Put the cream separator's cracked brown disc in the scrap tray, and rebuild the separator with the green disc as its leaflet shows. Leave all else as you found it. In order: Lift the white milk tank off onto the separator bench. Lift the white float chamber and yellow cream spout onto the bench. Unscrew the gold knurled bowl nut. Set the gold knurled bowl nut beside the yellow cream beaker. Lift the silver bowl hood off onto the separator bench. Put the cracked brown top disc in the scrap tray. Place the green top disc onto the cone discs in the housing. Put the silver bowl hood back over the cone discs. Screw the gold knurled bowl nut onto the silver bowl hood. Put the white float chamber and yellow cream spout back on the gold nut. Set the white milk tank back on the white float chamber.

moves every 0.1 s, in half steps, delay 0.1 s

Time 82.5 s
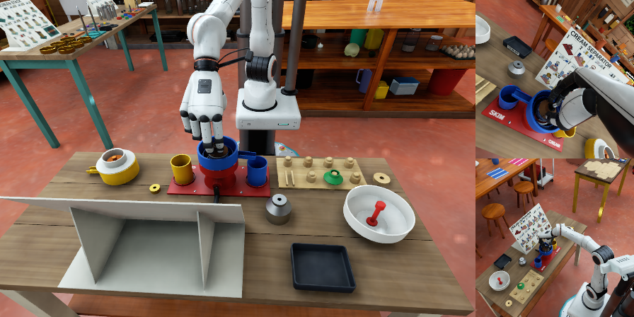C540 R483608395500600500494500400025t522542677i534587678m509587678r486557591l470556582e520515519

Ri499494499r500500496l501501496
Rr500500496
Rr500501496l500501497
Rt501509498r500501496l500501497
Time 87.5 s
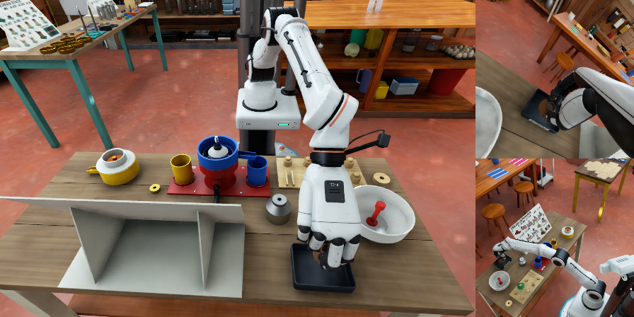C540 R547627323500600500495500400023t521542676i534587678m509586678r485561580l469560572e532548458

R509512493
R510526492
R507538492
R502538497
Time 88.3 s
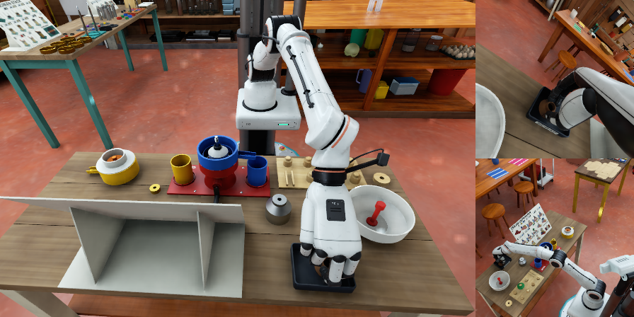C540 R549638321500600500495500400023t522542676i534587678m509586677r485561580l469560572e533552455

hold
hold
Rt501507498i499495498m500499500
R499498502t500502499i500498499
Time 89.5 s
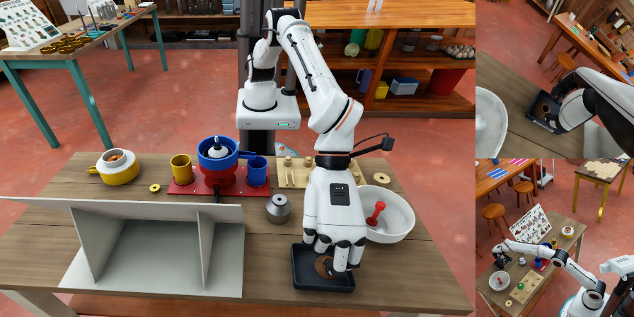C540 R551626326500600500495500400045t522533676i534599678m509598677r485561584l468559576e533545461

R530476595r501496506
R532480603i499500500r500498506l501500503
R533482605502500501500r500499506l501500502
R533482605r500500503l501500502
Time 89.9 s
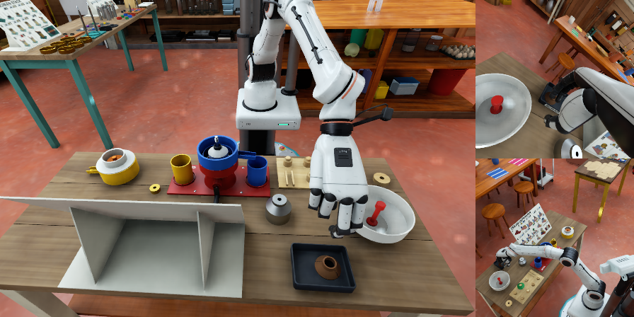C540 R558622347500600498495498400047t521532676i533600678m509600678r486557591l469557582e534529479

R533484605r500500502
R533484605l501499501
R533488605r500500501l500499501
R533492605
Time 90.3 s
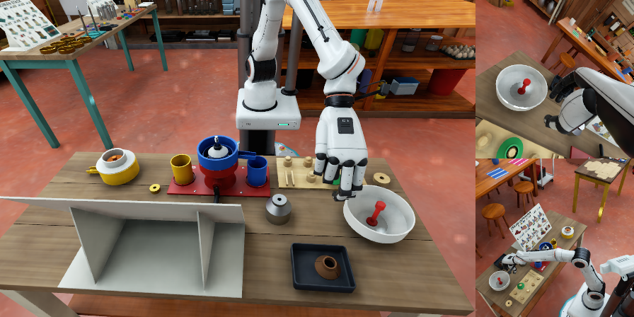C540 R566619369500600498495498400047t521532676i533600678m509600678r486557593l470556584e533520498

R531506600
R529518589
R522524573l501500500
R517524554
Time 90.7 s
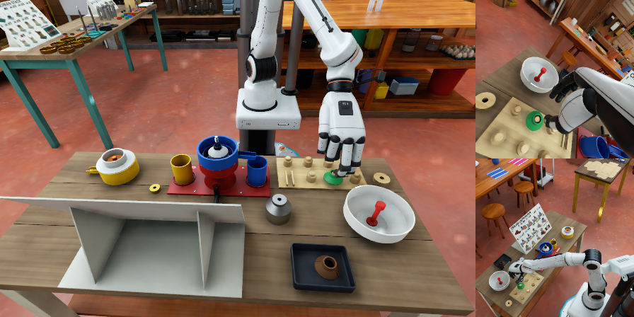C540 R572621389500600498495498400047t521532676i533600678m509600678r486557594l469555584e531516511

R511520537
R506512522
hold
R501500503
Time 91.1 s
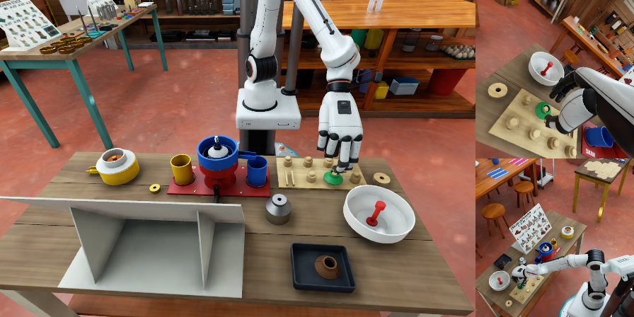C540 R574625394500600499495499400047t521532676i533600678m509600678r486557594l470555584e531516513

hold
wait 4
R497498501
hold
hold
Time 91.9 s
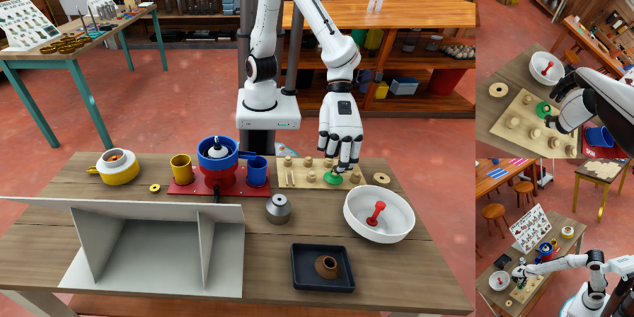C540 R574625394500600500495500400047t521532676i533600678m509600678r486557594l470555584e531516512

hold
R497504498
R494512494
R494526490
R494536490
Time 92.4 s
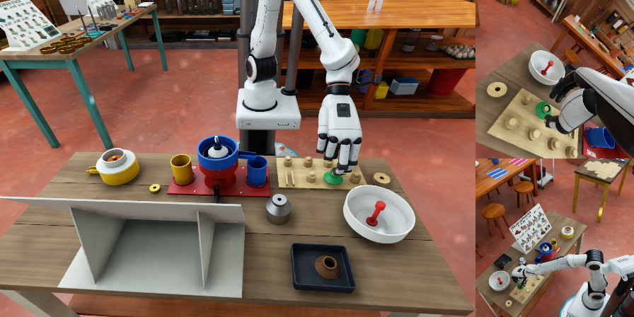C540 R573628392500600500495500400047t521532676i533600678m509600678r486557594l470555584e532516510

R497538493
R498532499
R499522502
R498512503
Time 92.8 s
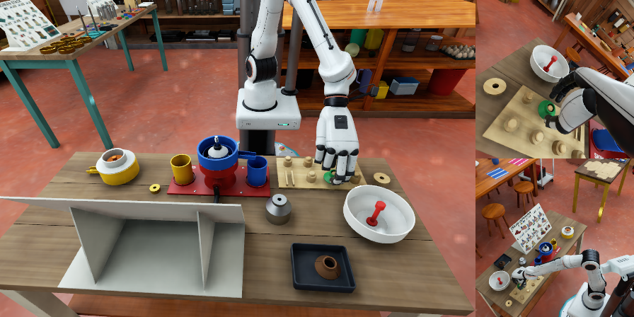C540 R573635391500600500495500400047t521532676i533600678m509600678r486557594l470555584e533517506

hold
R497498501
R497498501
hold
Rt500502500i500497500m500497500
Rt500504500i500494500m500495500
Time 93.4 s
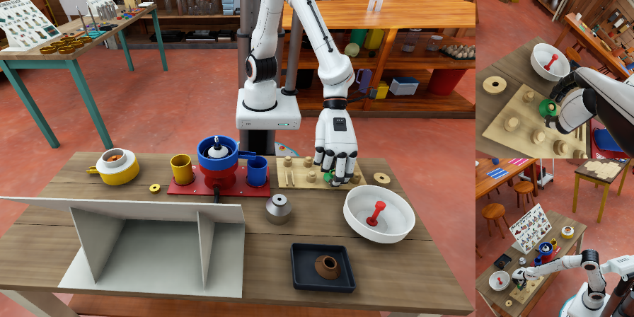C540 R573636392500600500495500400047t521532676i533600678m509600678r486557594l470555584e533517506

Rt500504500m500495500
Rt500504500i500494500m500495500
Rt500503500i500494500m500495500
Rt500503500i500494500m500495500
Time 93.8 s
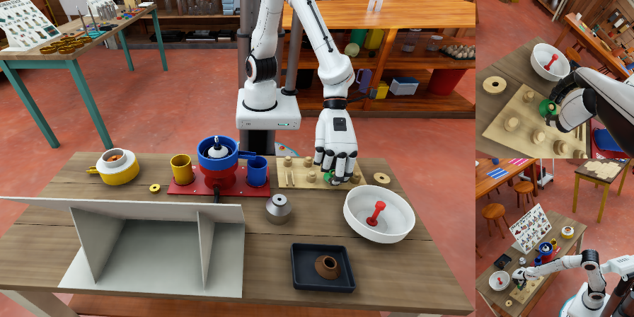C540 R573636392500600500495500400035t522537676i533593678m509593678r486557594l470555584e533517506

Rt500504500i500494500m500495500
Rt500504500i500494500m500495500
Rt500501500i500498499m500499499
R499500502t500504499i500498499m500498499r500500499l500500499
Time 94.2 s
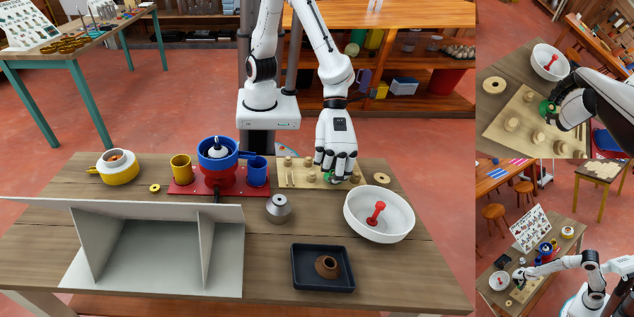C540 R573636391500600500495500400028t522538677i534587679m509588679r486557594l470555584e533517506

Rt500507499r500500496l500500496
Rt500508498i500497499m500497499l501500496
Ri499496499r500500496l501501496
Rt500505499i499497499
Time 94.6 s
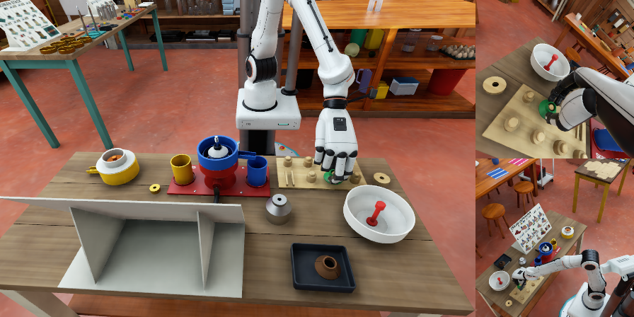C540 R573636392500600500495500400027t521540676i534587678m509589678r486557590l470556581e533517506

Rt500501500i500499500m500499500r500500501l500500501
R499500502t500499500i500501500m500501500
Rt500499500i500502500m500502500r500500502
Rt500498500i500503500m500503500l500500501
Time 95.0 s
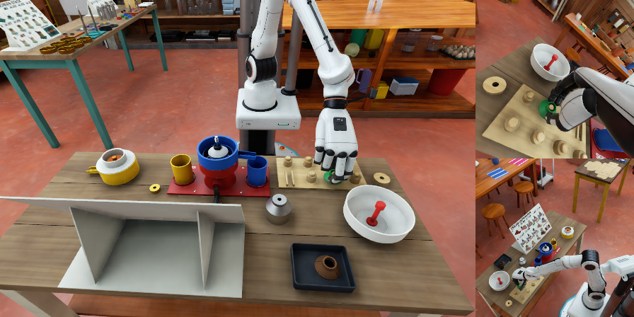C540 R573636392500600500495500400029t521538677i534587678m509589678r486557590l470556581e533517506

Rt500497500i500503500m500503500
Rt500495500i500507500m500507500r500500501
Rt500497500i500507500r500500502l500500502
Rt500501500
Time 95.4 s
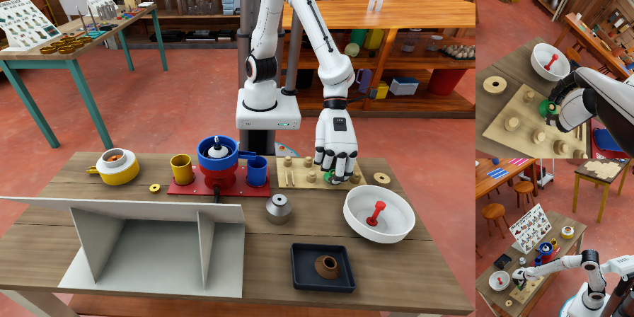C540 R573636392500600500495500400038t521534677i534593678m509595678r486557591l469556582e533517506

Rr500500502l501500502
hold
R499496502
R501496503
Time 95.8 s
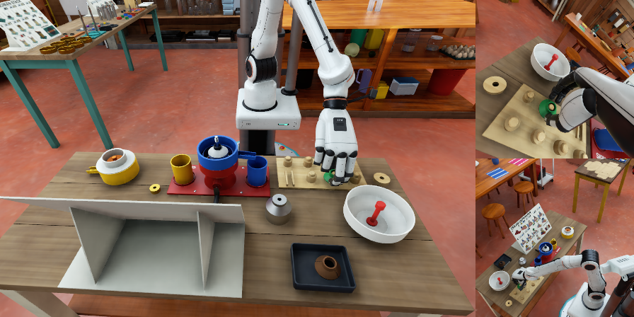C540 R573636392500600500495500400040t521536677i534597678m509597678r486557593l470556584e533517506

R500496504
R500496504
hold
hold
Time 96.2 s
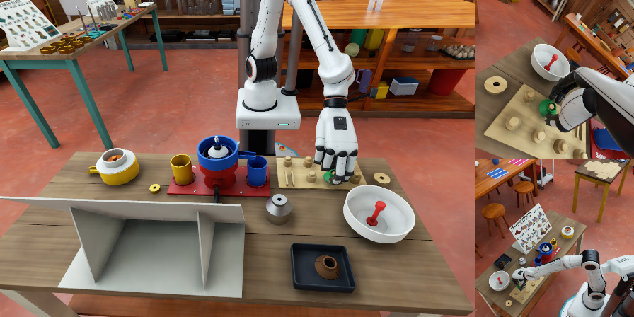C540 R573635392500600500495500400040t521536677i534597678m509597678r486557593l470556584e533517507

hold
Rt500505500i500495500m500495500
hold
Rt500505500i500495500
Rt500504500i500495500m500495500
Rt500504500i500495500
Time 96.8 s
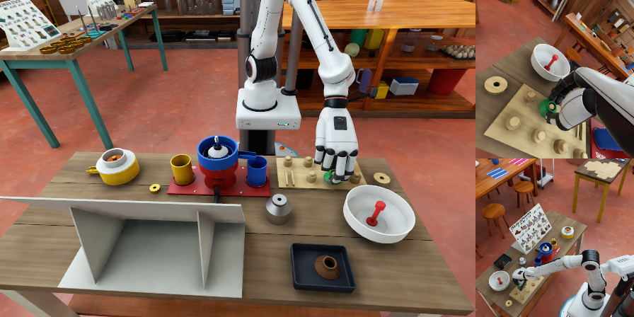C540 R573635392500600500495500400029t521541677i534591678m509592678r486557593l470556584e533517507

Rt500499500i500494500m499500500
Rt500503499i500499499m499499499
Rt501507498i499498499m500498499r499501497l500500498
Rt501508498r500500496l500500496
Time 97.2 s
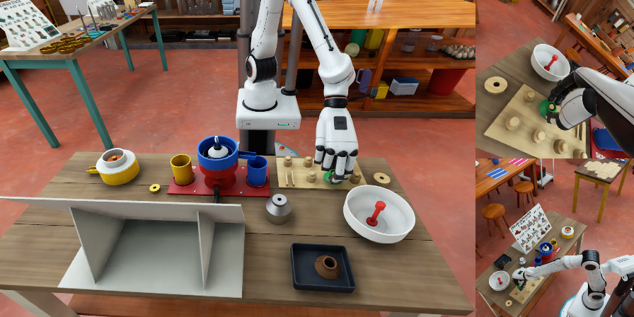C540 R573635392500600500495500400027t521541677i534588678m509590677r486557593l470556584e533517507

Rt501505499r500500496
Rt501505499r500500496l501501496
Ri500496499r500500496l501501497
Rt501506499m500497499r500501496l501501497
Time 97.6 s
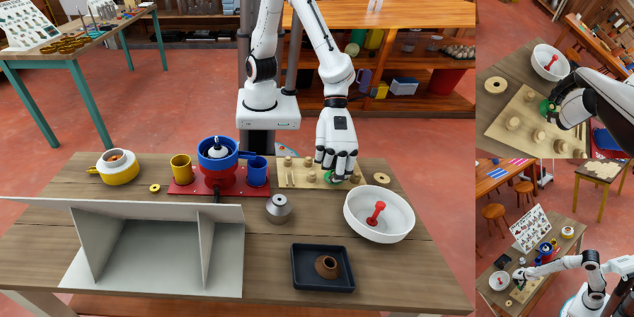C540 R573635392500600500495500400026t521543676i534589678m509590677r486557588l470556579e533517507

Rr500501496l500501497
Ri499496499r499501496l500501497
Rl500501497
Rr499501497
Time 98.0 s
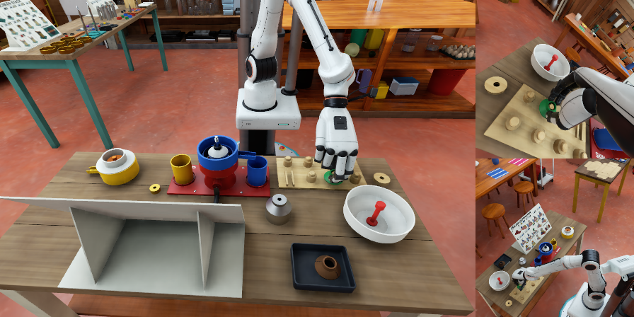C540 R573635392500600500495500400025t521543676i534589678m509589677r486558583l470558575e533517507

Rt501507499r500502498l500501498
R499498502t501507498m499497499r500502498
R499496502r500502498
R499490502t501508498i499495498
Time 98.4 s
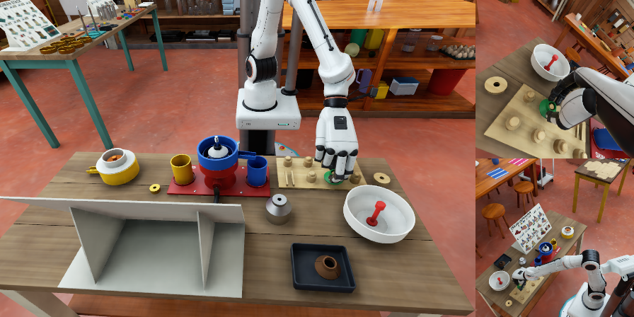C540 R573635392500600500495500400024t521544676i534589678m509589677r486560580l469559573e533517507

R499484502i499494498
R499478502
R499474502
R499474502
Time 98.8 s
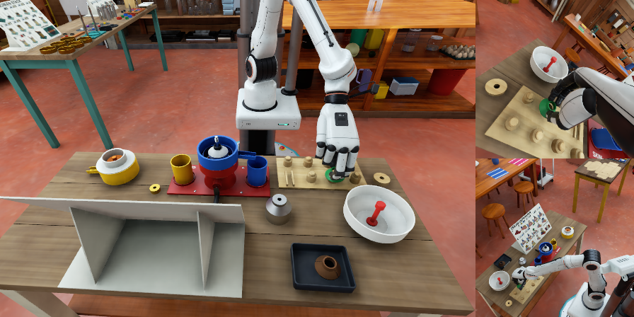C540 R573631392500600500495500400023t521544676i534589678m508588677r486560580l469559573e532517509

R499482502
R499490502
hold
hold
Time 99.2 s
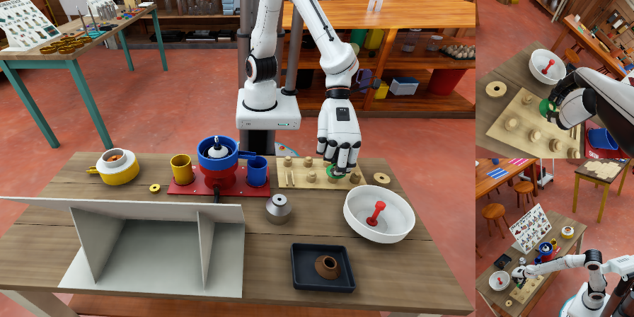C540 R573628392500600500495500400023t521544676i534589678m508588677r486560580l469559573e532516510

hold
R497488501
R495476501
R483460501
R467452501
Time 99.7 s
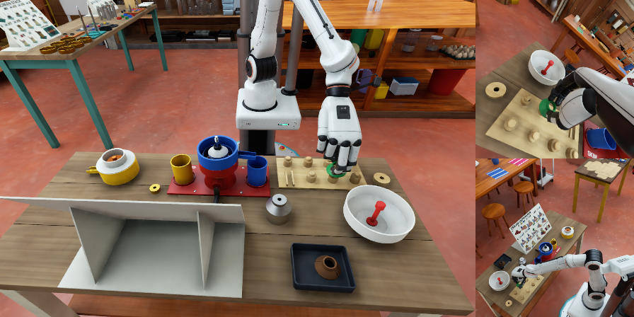C540 R573625392500600500495500400023t521544676i534589678m508588677r486560580l469559573e530516512

R440450504
R414456505
R401460506
R396460506
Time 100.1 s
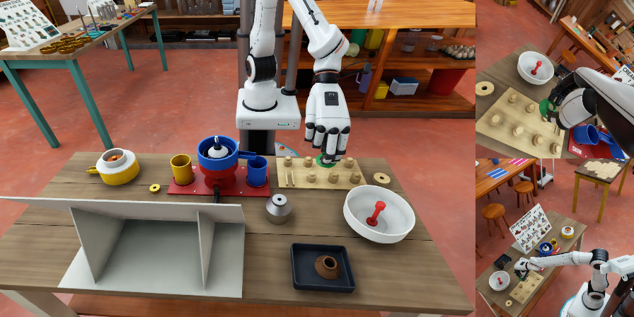C540 R558615393500600500495500400023t521544676i534589678m508588677r486560580l469559573e525514521

R396462506
R397462504
R396460503
R395460505
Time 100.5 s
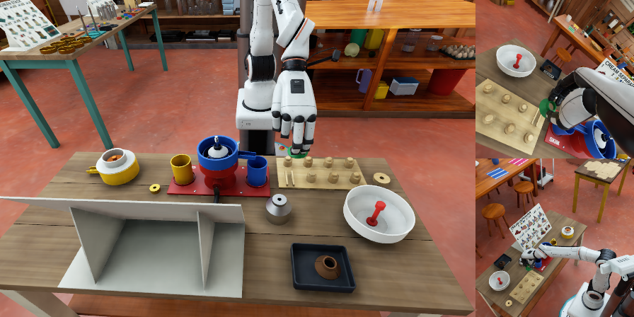C540 R536607394501600500495500400023t521544676i534589678m508588677r486560580l469559573e524514528

R395462505
R396460503
R398460503
R397460504
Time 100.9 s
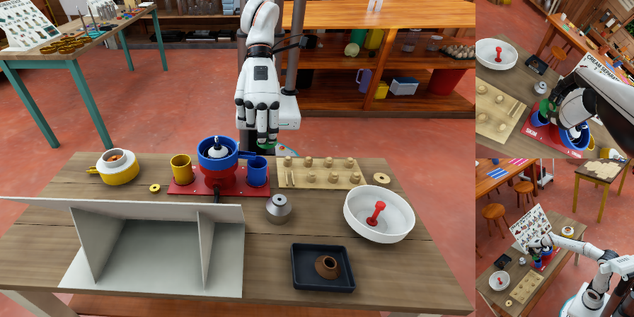C540 R513598394501600499495500400023t521544676i534589678m508588677r486560580l469559573e524514529

R404464506
R412466504
R425472502
R438480503
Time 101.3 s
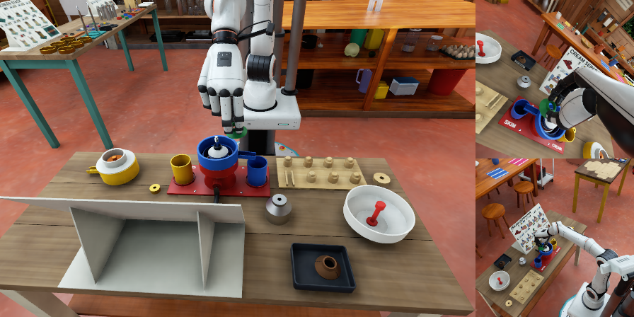C540 R492590395500600499495499400023t521544676i534589678m508588677r486560580l469559573e523514526

R454494503
R468510502
R483516501500500500500
R495514501
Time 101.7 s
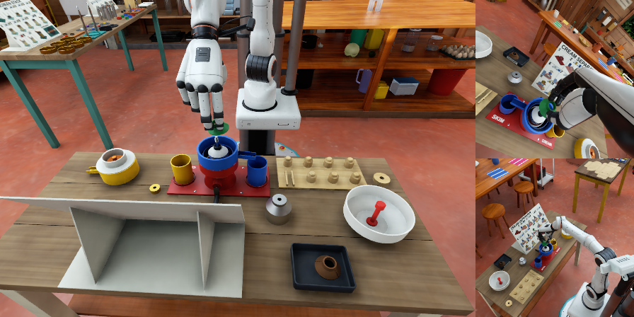C540 R483590396500600500495500400023t521544676i534589678m508588677r486560580l469559573e522514523

hold
R502502501
hold
hold
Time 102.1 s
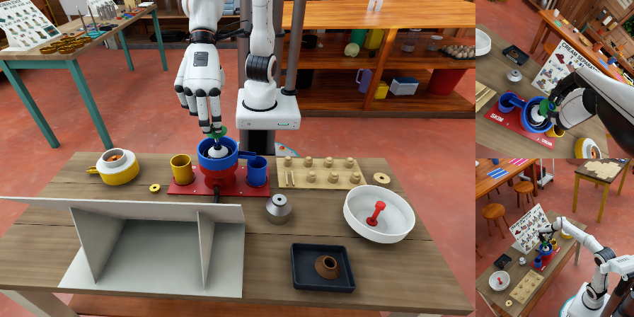C540 R483592396500600500495500400023t521544676i534589678m508588677r486560580l469559573e522514523

R499498502
hold
R499498502499500502500
R502500501498500503500
R503504502496500507500
R505506503496500511500
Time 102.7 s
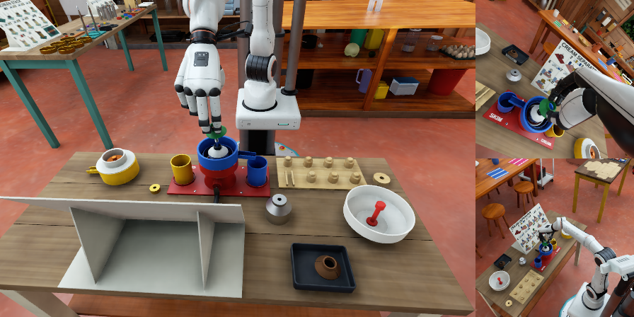C540 R482592396498600499495499400023t521544676i534589678m508588677r486560580l469559573e522514524

R502508504495500513500
R502510504494500510500
R503518502496500507500
R502534501498500503500
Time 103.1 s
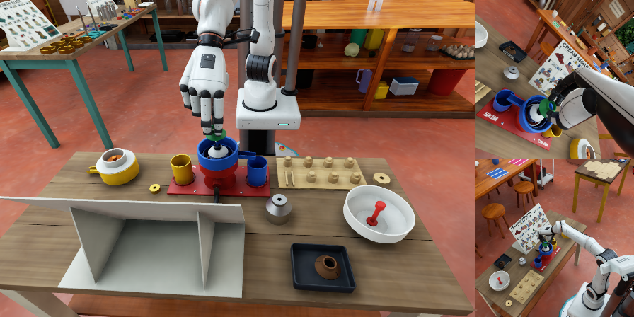C540 R483594396490599495495494400023t521544676i534589678m508588677r486560580l469559573e524514528

R499546502
R499546502
R499536502
R499526502
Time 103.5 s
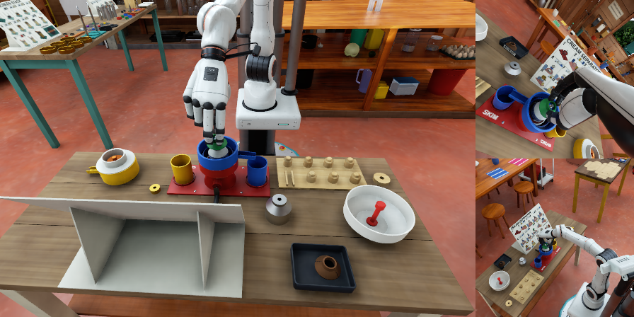C540 R483604396489599495495494400023t521544676i534589678m508588677r486560580l469559573e523514526

R499518502
R502516501
R500510500
R499504502
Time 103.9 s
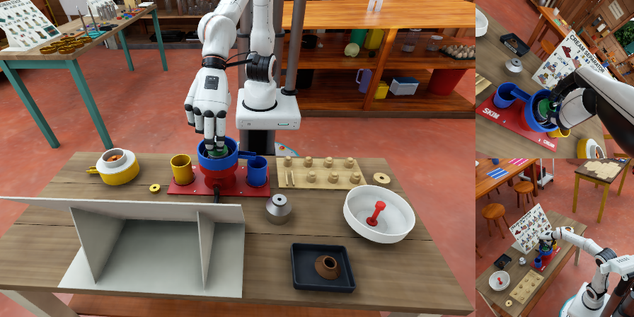C540 R483608396489599495495494400023t521544676i534589678m508588677r486560580l469559573e522514524

hold
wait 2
Rt501504499i499496499m500499500
R500498500t499500500i500499500m500499500
R500496500t500499500i500501500m500501500
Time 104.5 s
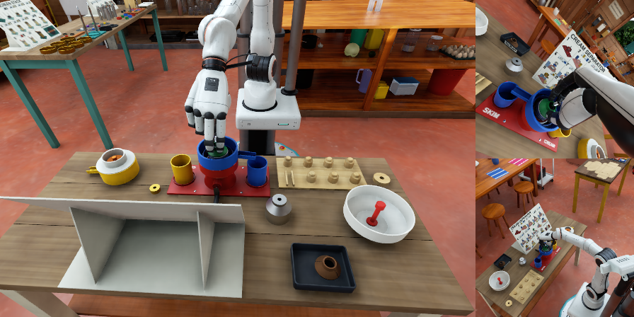C540 R483608396489599494495494400024t521543676i534590678m508587677r486560580l469559573e522514525

R502494501t500498500i500502500m500502500
R501486503t500498500i500503500m500503500
R499474502t500497500i500503500m500504500
R499450502t500492500i500508500m500509500r500500504l500499502
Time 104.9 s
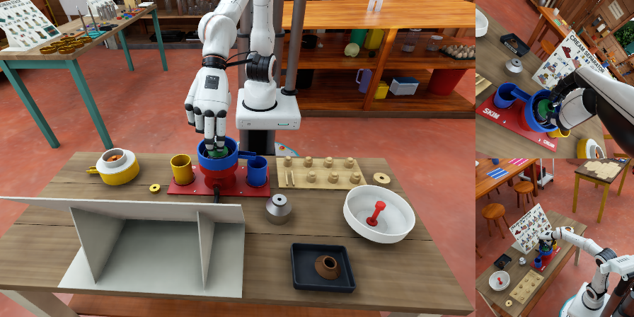C540 R483606396489599494495494400030t521541676i534593678m508591677r486560580l469559573e523514526

R500432500t501489500i500510500m500512501r500498505l501497508
R508432495r500496506l500499506
R517448487501500498500r500498508l500499503
R532472473502500497500l500500502
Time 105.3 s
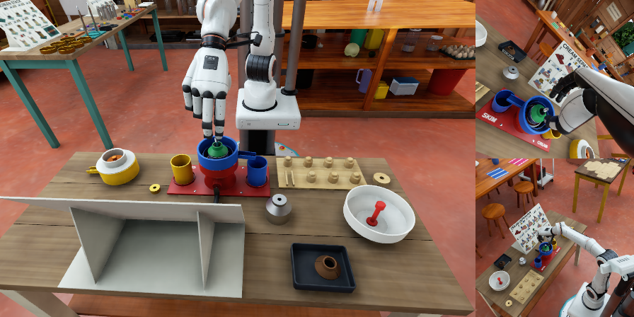C540 R485592394490599494495494400051t521530676i534603678m508602678r486557587l469557579e524514528

R547496460502500497500r500501505l501500502
R561522448503500495500r500500503l501500502
R570536441503500495500r500500503l501500502
R570546441502500497500l500500502
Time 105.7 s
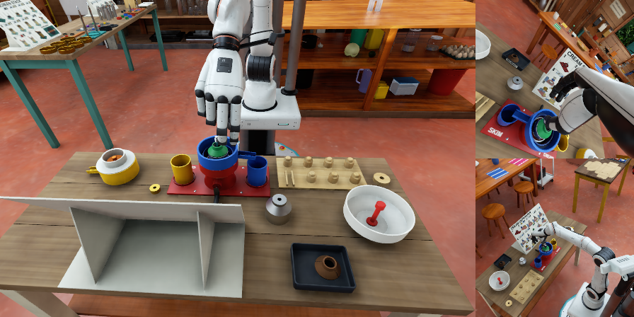C540 R497596384493600497495497400052t521530676i534603678m508602678r486557593l469557582e522515519

R570550441500500496500r500500501l500500502
R571554442500500493500l500499502
R568552445500500493500
R563548449l501499501
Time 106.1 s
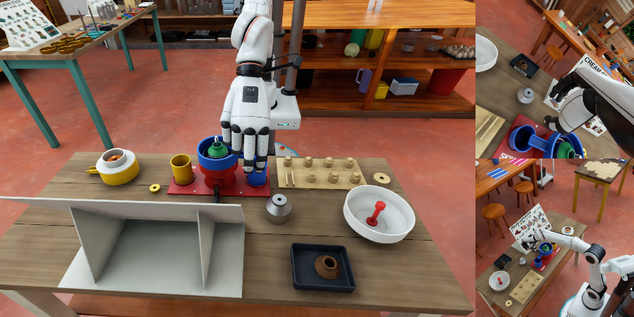C540 R513607371497600500494500400052t521530676i534603678m508602678r486557594l469556584e521517505

R556544452499498495500
R549536461
R536528470498500496500
R526518480
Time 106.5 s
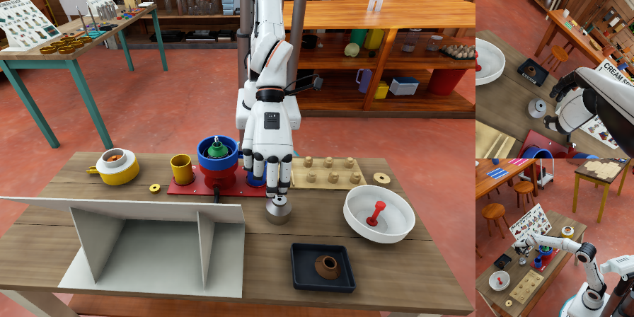C540 R524616362499600500495500400052t521530676i534603678m508602678r486557594l470555584e523521494

R513510489
hold
R500498500
hold
R499500502501500498500
